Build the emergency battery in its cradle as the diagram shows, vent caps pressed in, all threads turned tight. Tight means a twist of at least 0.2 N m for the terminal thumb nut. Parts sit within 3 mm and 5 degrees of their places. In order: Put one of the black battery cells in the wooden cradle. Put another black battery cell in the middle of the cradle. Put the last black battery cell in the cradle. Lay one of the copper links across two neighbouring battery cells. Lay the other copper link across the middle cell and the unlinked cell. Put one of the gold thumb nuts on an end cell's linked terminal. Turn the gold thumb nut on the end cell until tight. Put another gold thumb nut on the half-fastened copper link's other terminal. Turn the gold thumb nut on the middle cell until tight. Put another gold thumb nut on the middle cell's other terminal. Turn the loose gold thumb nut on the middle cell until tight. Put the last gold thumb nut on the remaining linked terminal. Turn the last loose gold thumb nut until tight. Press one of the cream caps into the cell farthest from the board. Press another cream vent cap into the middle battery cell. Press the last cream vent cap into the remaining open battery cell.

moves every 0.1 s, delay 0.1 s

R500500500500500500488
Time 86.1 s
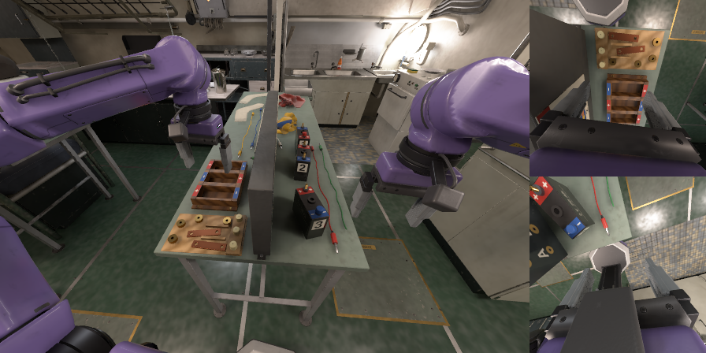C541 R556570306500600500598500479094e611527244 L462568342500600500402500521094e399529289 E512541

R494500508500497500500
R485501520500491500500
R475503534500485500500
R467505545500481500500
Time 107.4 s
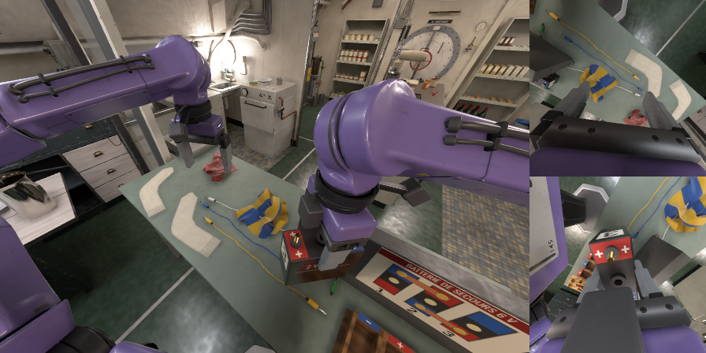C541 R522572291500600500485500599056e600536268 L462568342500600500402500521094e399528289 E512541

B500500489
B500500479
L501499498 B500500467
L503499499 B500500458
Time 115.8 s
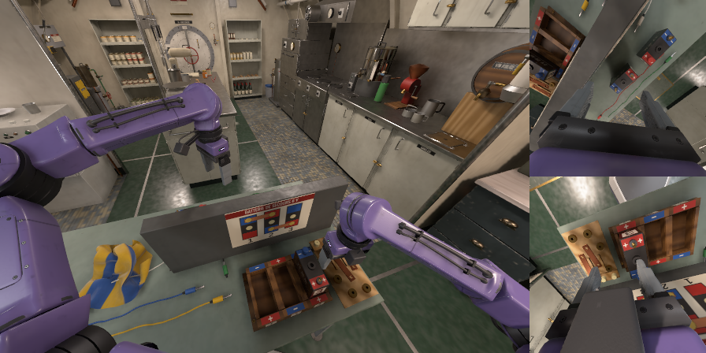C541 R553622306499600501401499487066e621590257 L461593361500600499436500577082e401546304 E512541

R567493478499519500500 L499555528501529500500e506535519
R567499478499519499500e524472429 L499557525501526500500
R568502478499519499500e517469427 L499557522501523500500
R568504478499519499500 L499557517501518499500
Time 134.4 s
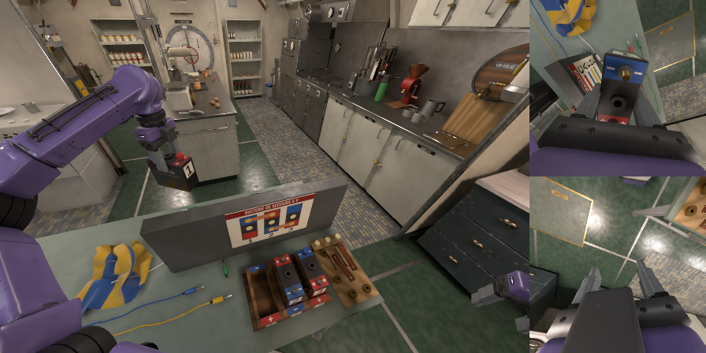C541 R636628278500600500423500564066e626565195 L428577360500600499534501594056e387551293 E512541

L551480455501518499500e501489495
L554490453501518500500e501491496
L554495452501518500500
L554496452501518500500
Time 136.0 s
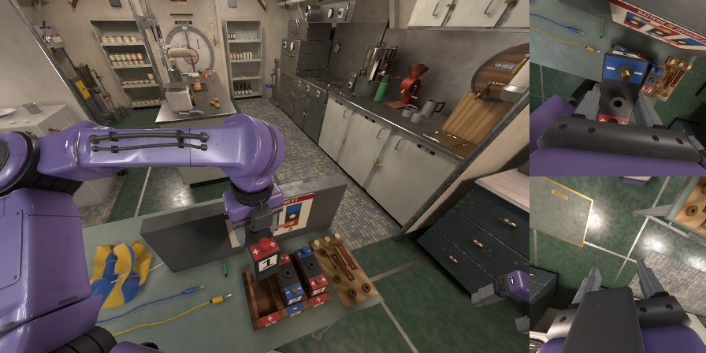C541 R636628279500600500423500564066e625565196 L495589302501600500593499538056e411541308 E512541

L505561494499509500500
L501563497
L500563498
L500563498e505537512
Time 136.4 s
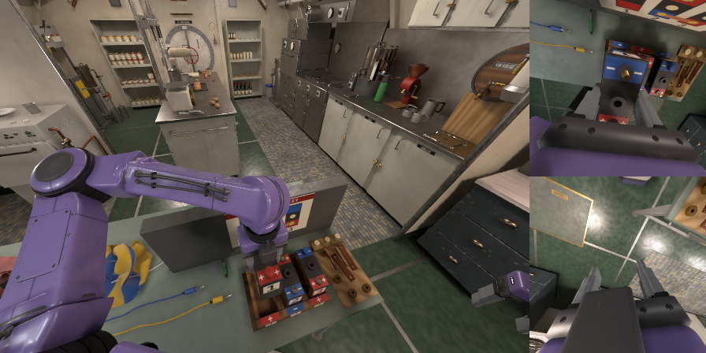C541 R636628279500600500423500564066e626565195 L497613301501600500595499530056e414554314 E512541

L500558498
L499550498
L499537499
L499521499
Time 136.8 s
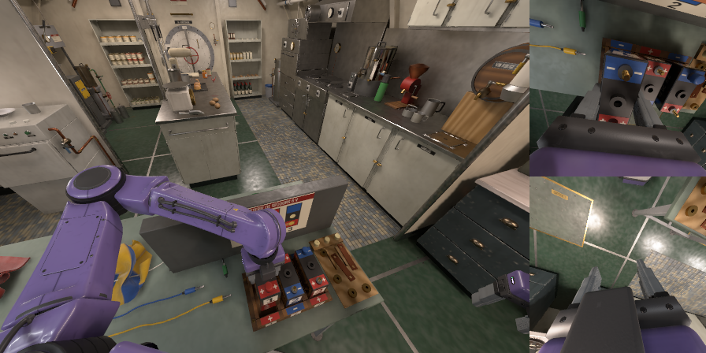C541 R636628279500600500423500564066e625565195 L496633300501600499595500530056e415566317 E512541

L500508499
hold
hold
hold
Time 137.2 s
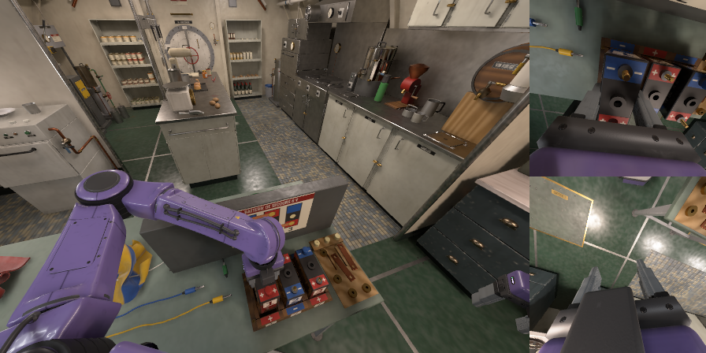C541 R636628279500600500423500564066e625565195 L496636300501600499595500530056e415567317 E512541

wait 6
L500495498
hold
hold
hold
L499499497501501500500
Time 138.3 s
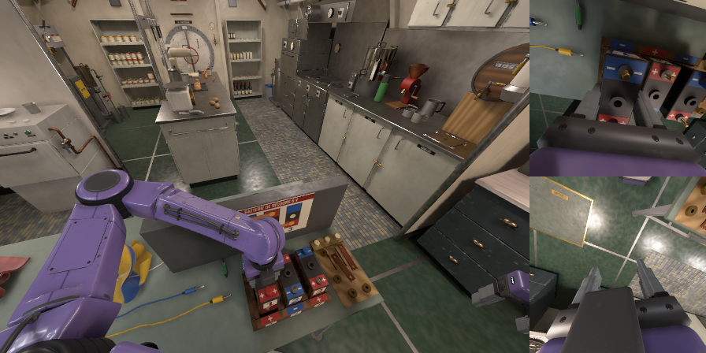C541 R636628279500600500423500564066e625565195 L497636300501600499595500530056e415567318 E512541

L498502495502501501500e502502501
L498505495e503504501
L499506497e502504501
Re500498500 L499506499e501507500
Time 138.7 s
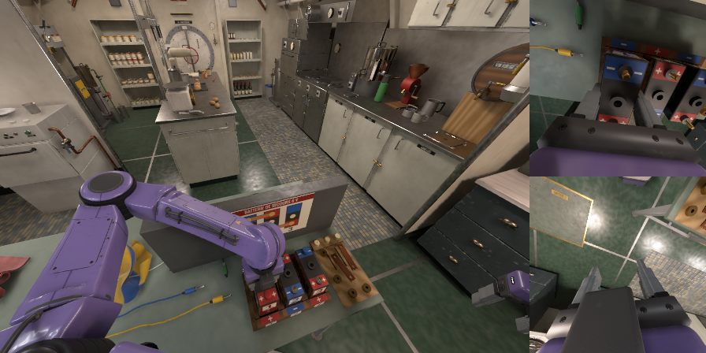C541 R636628279500600500423500564066e626565196 L496639299500600501596500529056e416569318 E512541

L500506499e500503501
Re500495502 L499505499e501506501
Re500498502 L500505499e501505501
L500502499e501501500
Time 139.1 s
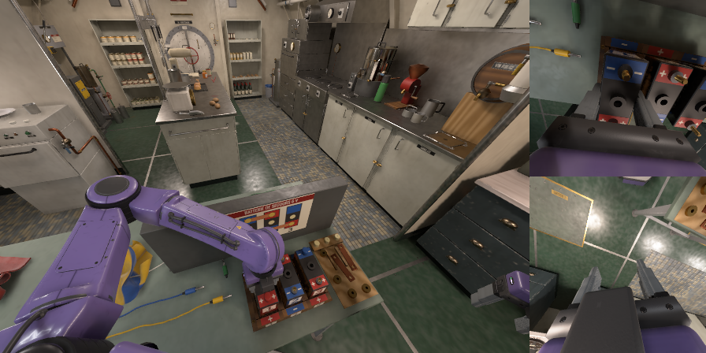C541 R636628279500600500423500564066e626564196 L496643299500600501596500529056e416573318 E512541

hold
hold
hold
hold
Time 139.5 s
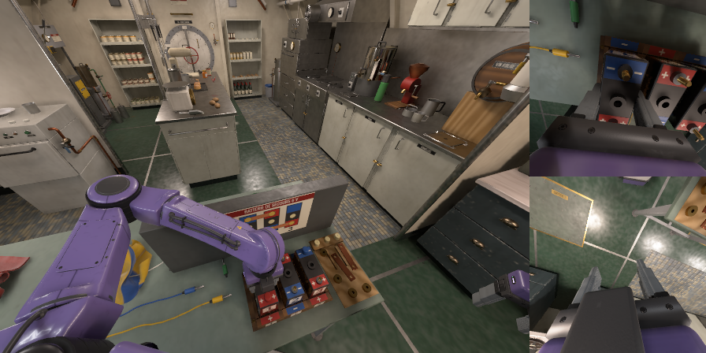C541 R636627279500600500423500564066e625564196 L496643299500600501596500529056e417571318 E512541

L499500499
L499505499
L499508499
L500506499
L500501500
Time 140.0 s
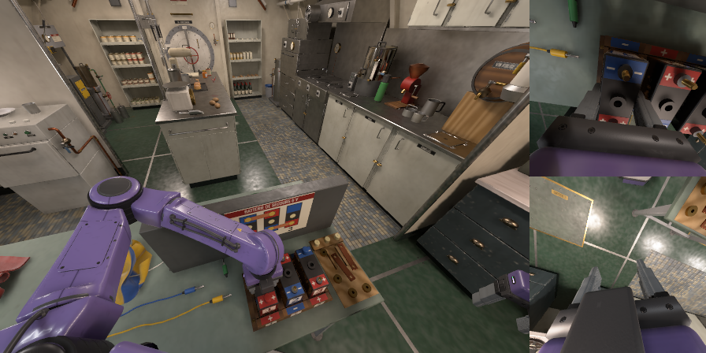C541 R636627279500600500423500564066e625564196 L496646299500600501596500529056e417573318 E512541

L500502499500500500510
hold
hold
hold
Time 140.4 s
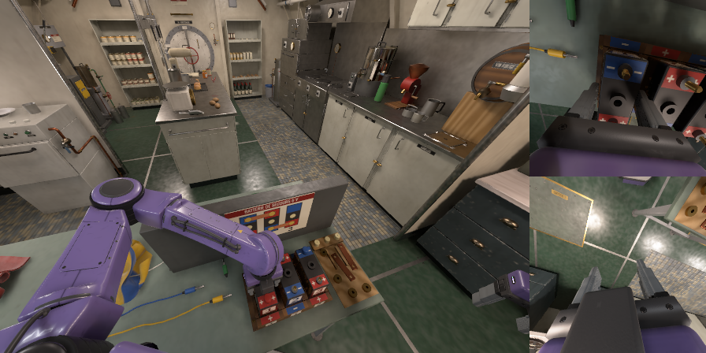C541 R636627279500600500423500564066e625564196 L496647299500600501596500529066e417574319 E512541

R497500502500502500474 L499498501
R486503508500513500500 L499485500e498493499
R472506516500526500500 L499468500e496483498
R457510525500539500500 L499451502500499500500e495471496
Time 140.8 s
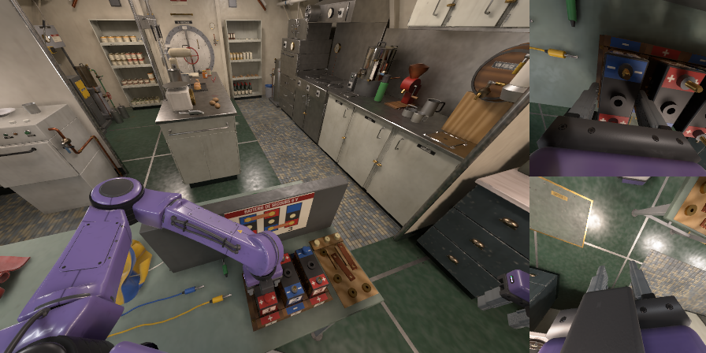C541 R633628280500600500428500570040e626565198 L496645299500600501596500529066e416572318 E512541

R449513530499547500500 L497442506500498500500e492464493
R444514533499552500500 L495438512500496500500e489463490
R443514533500554500500 L492439517500495500500e484465487
R442514533500554500500 L489442525500493500500e482471486
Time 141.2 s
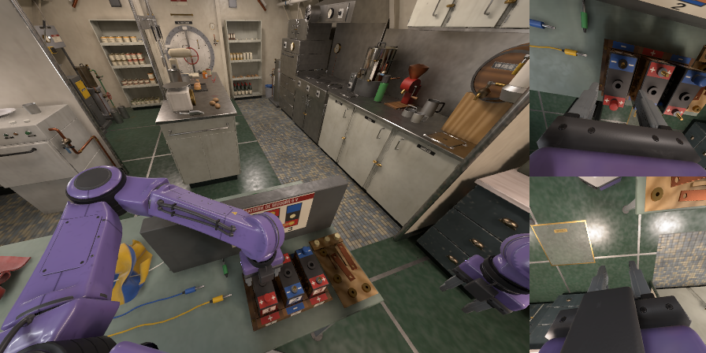C541 R616633290500600499476501597040e630572210 L495626302500600501595499532066e412560315 E512541

R442514533500554500500 L486446532499490500500e481476485
R443515533500553500500 L482452539499488500500e481482485
R443517533500553500500 L480458545499486500500e483486486
R445520533500552500500 L478464549500485500500e485488487
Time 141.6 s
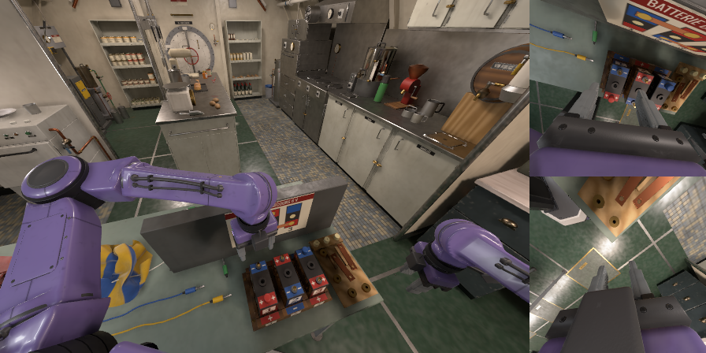C541 R596638302500600500539500592040e631584229 L490607313500600501590499543066e405553310 E512541

R447525531500550500500 L477469552500484500500e488492490
R453533527500545500500 L475475554500483501500e492495493
R460540522500537500500 L475480556500483501500
R475540514500524500500 L476485553501484501500
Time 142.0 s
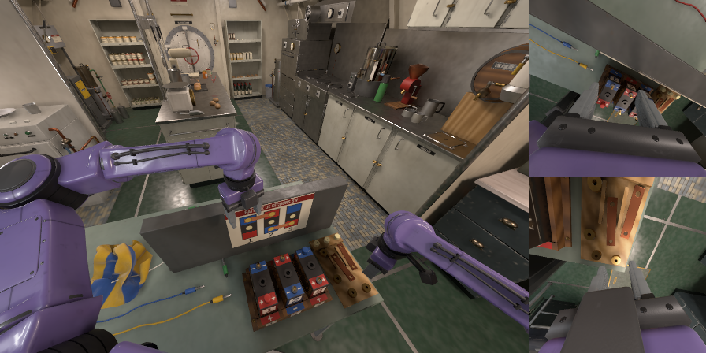C541 R578648313500600499583501556040e626594246 L482597331500600500580500560066e402551307 E512541

R488535507501513500500 L478490549501486500500
R497522501 L482493541501487500500
R500511499 L485495534501489500500
L491496521
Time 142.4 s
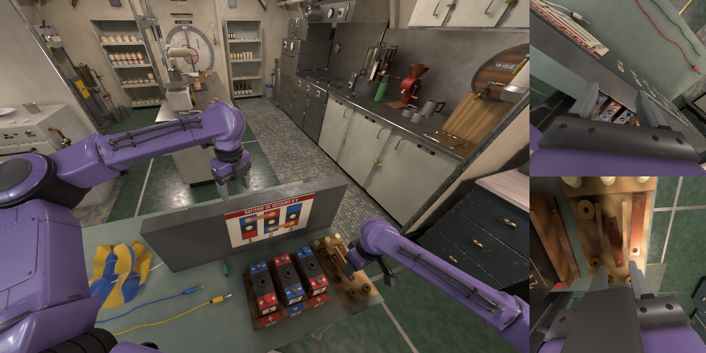C541 R573658315500600500591500542040e623597248 L475593346500600500570500572066e402550307 E512541

L495499511
L499500503500499500500
hold
hold
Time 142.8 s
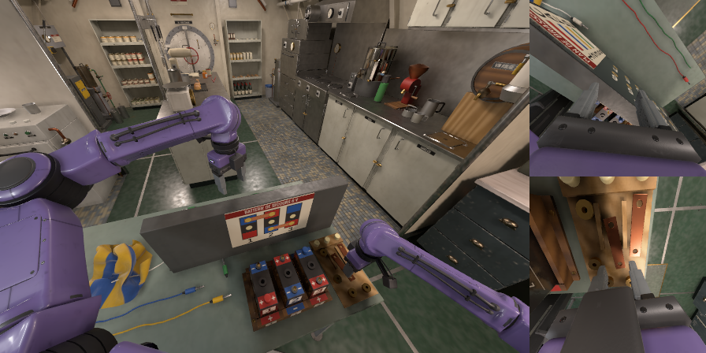C541 R573659315500600500591500542040e623597248 L473593352500600500565500576066e402550307 E512541

hold
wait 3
R501499501 L500500501
hold
hold
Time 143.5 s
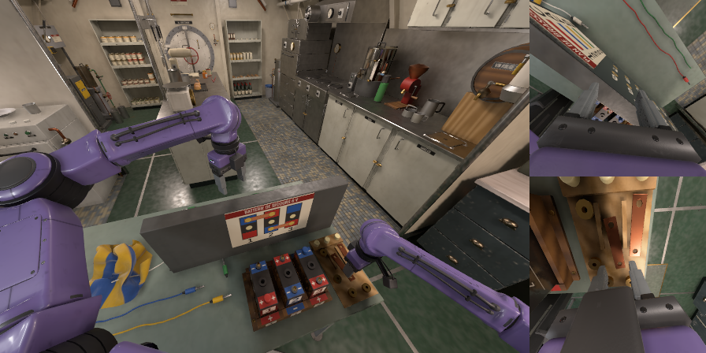C541 R573659315500600500591500542040e624597248 L473592352500600500565500576066e403550307 E512541

hold
R503511496500499500500
R506522491500498500500
R508530489499497500500
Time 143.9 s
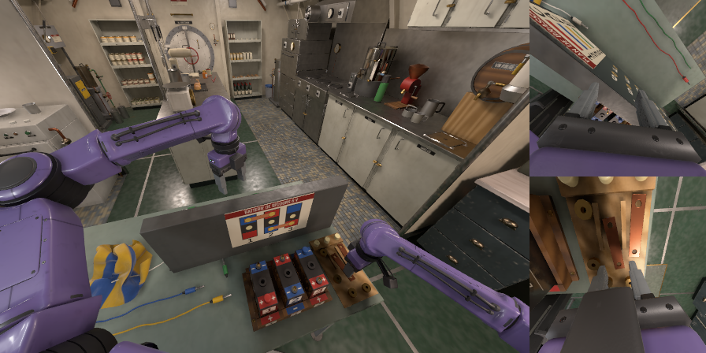C541 R575662314500600500590500543040e624598247 L473593352500600500565500576066e403550307 E512541

R506528492
R503519495
R501509498501500500469
hold
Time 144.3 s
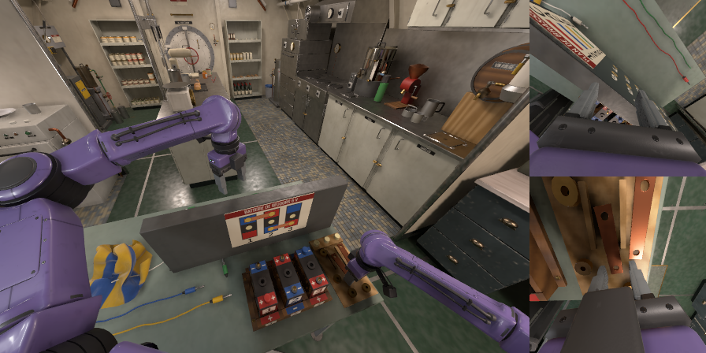C541 R576669312500600500590500544039e624599245 L473593352500600500565500576066e402550307 E512541

R500501500500500500500
hold
R500498500
R500484500e501497499
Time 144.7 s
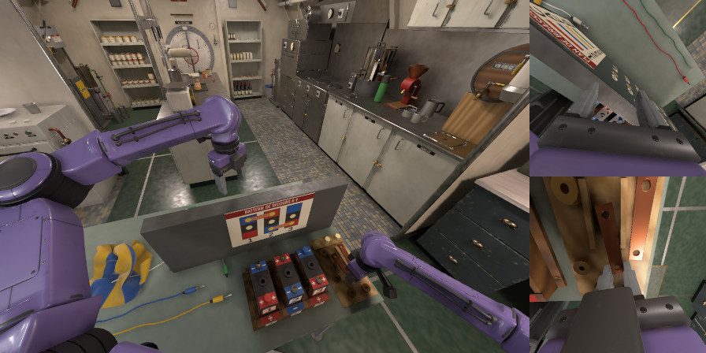C541 R576669312500600500590500545022e624599245 L473593352500600500565500576066e403550308 E512541

R500466500e503491499 Le500503501
R499447501500499500500e505484500
R496437500500498500500e505479504
R488433502500492500500e502478512
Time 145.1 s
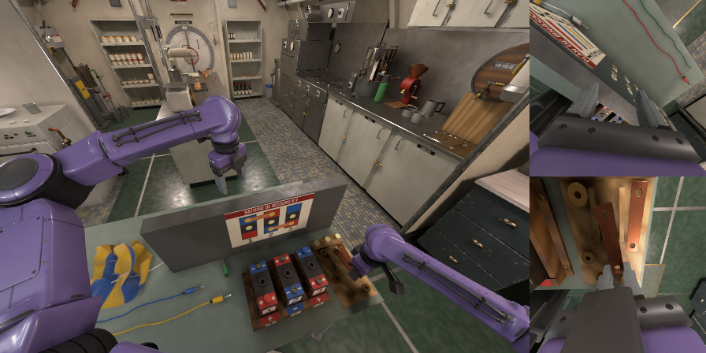C541 R576658312500600500589500545022e625597244 L473593352500600500565500576066e402551308 E512541

R478435502500486500500e498483519
R464443504500477500500
R452453504500469500500
R442464505500463500500
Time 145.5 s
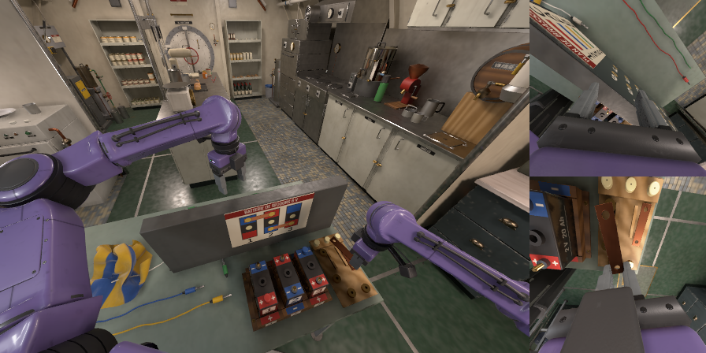C541 R565634313500600500576500565022e623589254 L473593352500600500565500576066e402551308 E512541

R436472505500459500500e469499551
R433477506500457500500e464501551
R433480506500457501500e458501550
R433483506500457501500e454500547
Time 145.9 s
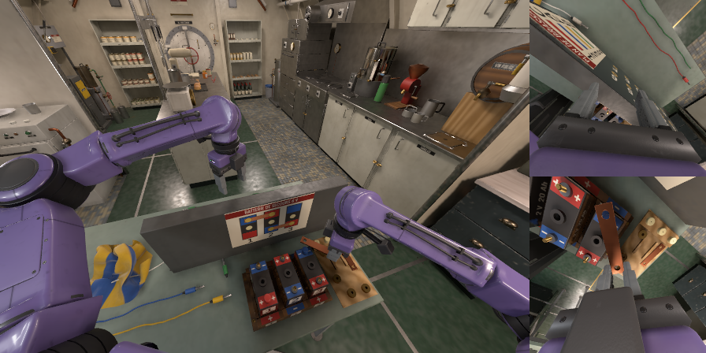C541 R543626315501600499535500594022e612589271 L473593352500600500565500576066e403551308 E512541

R433487505500457501500e451504542
R435496505501458501500e450510535
R442506505501463501500e450517527
R458519503501473501500e463525514
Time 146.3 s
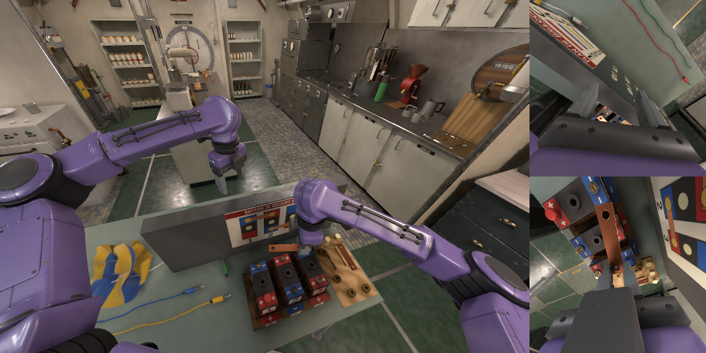C541 R520623317501600499485501599022e594591285 L473593352500600500565500576066e403551308 E512541

R475526502501484501500e477529503
R491525500e490525496
R498518500
hold
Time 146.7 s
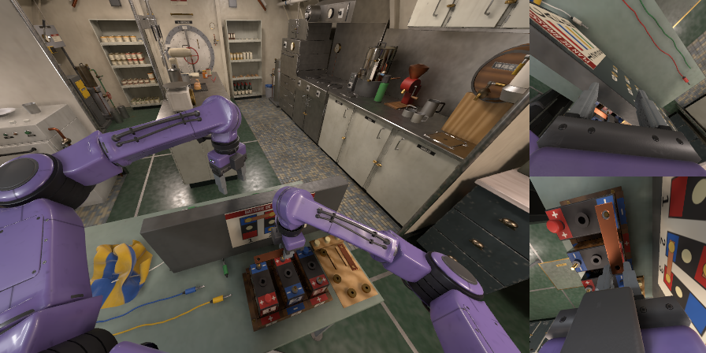C541 R514631318500600500471500596022e588599285 L473593352500600500565500576066e403551308 E512541

R500504500500500500500
hold
hold
hold
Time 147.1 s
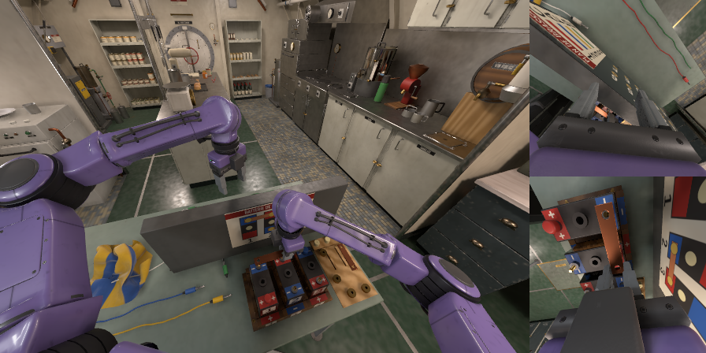C541 R514633318500600500471500596022e588600285 L473593352500600500565500576066e403551308 E512541

hold
hold
hold
R502496499501501497500
R504493499502501493500
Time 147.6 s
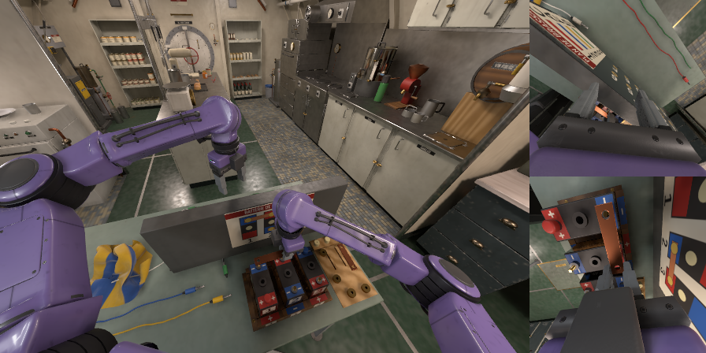C541 R514633318500600500471500596022e588600285 L473593352500600500565500576066e403551308 E512541

hold
R502498499
hold
hold
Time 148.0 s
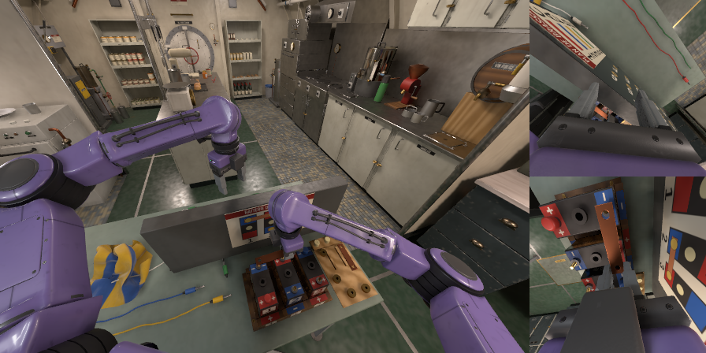C541 R515631318507600502472500596022e588596287 L473593352500600500565500576066e403551308 E512541

hold
hold
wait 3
R499503500501501499500
R498507500
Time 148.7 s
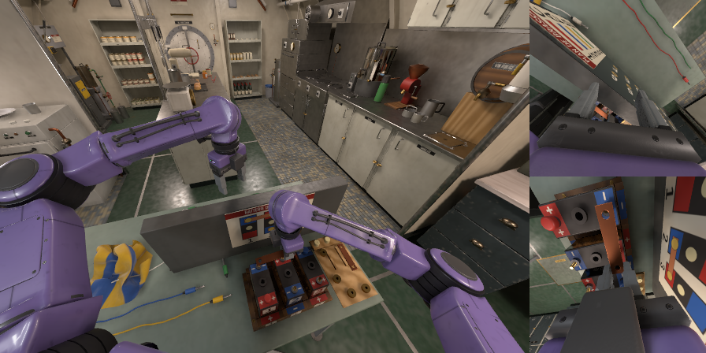C541 R515631317506600502472500596022e588596287 L473593352500600500565500576066e403551308 E512541

R498510500501501499500
R499510500
R500511500
R501512500e498513496
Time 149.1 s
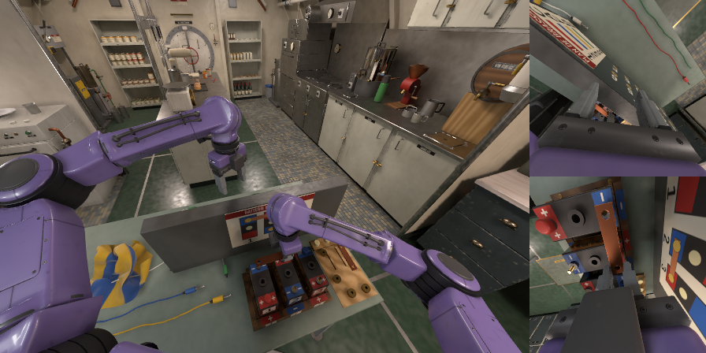C541 R514634318507600503473500596022e587597287 L473593352500600500565500576066e403551308 E512541

R501513500
R501516500
hold
R501512500
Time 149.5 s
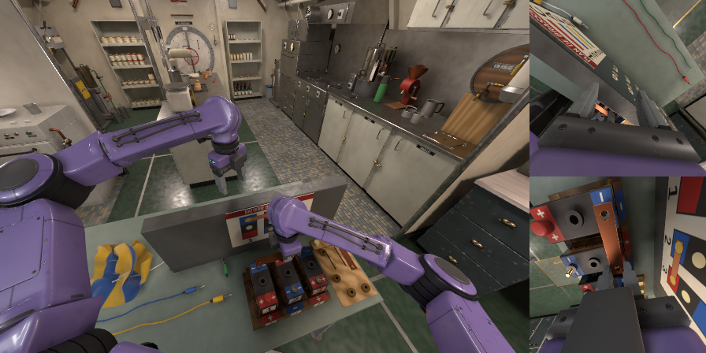C541 R515637318507600503473499596022e587601286 L473593352500600501565499576066e403551309 E512541

hold
hold
R501500500
R501492500
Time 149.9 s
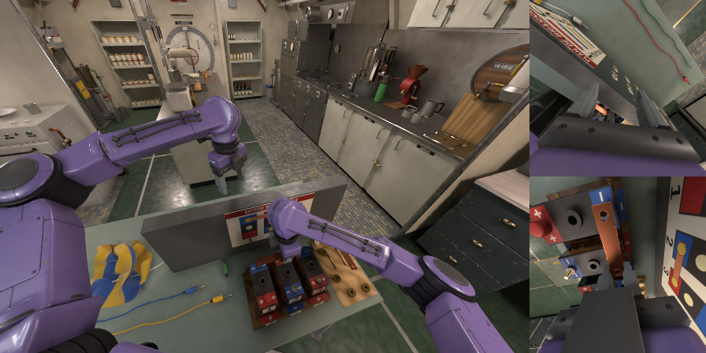C541 R514637318507600503473499596022e587601286 L473593352500600501565499576066e403551308 E512541

R500484500
R500479500
R500484499
R500493499
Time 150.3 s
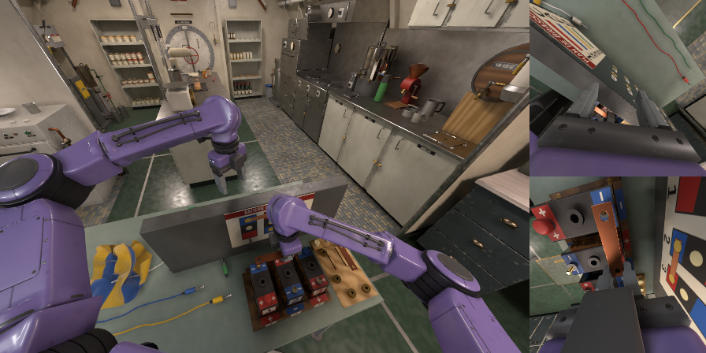C541 R515632317508600503473499596022e587595287 L473593352500600500565500576066e403550308 E512541

hold
hold
hold
hold
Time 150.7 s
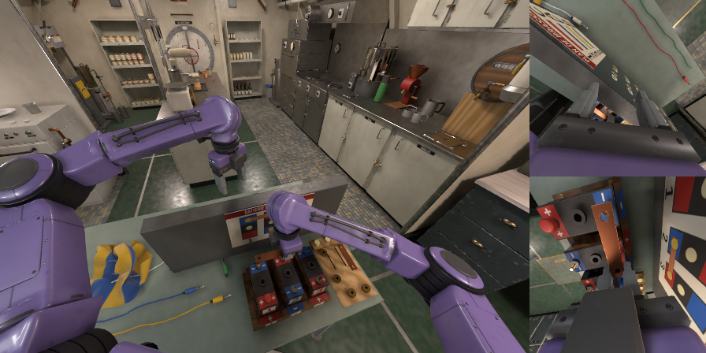C541 R515632317508600503473500596022e587595287 L473593352500600500565500576066e403551308 E512541

hold
hold
hold
R500501500501500496500e495497503
